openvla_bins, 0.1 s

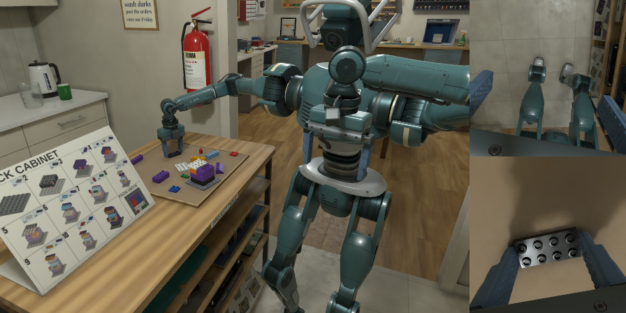R -273 -18 1425, 1 90 43, 77 -29 57, 63. L 209 19 680, 1 90 43, -77 -27 58, 110. Base. Camera 613, -1 -90 -43

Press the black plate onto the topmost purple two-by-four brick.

130 124 122 128 128 128 122 128 128 128 128 128 128 255 128 128 128
